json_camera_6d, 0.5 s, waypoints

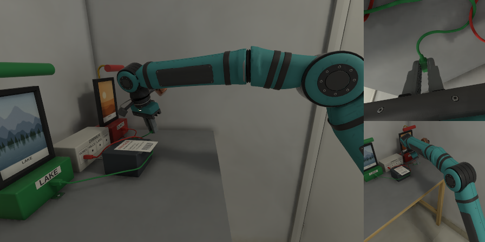R -118 34 744, 22 81 54, -81 -16 57, 12. Camera 308, -2 -96 -28
{"arm": {"position": [-0.118, 0.034, 0.744], "rotation": [-0.549, 0.558, -0.622, -0.806, -0.157, 0.571], "gripper": 0.012}}

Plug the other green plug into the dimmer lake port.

{"arm": {"position": [-0.170, 0.040, 0.724], "rotation": [0.037, 0.596, -0.802, -0.999, 0.015, -0.035], "gripper": 0.000}}
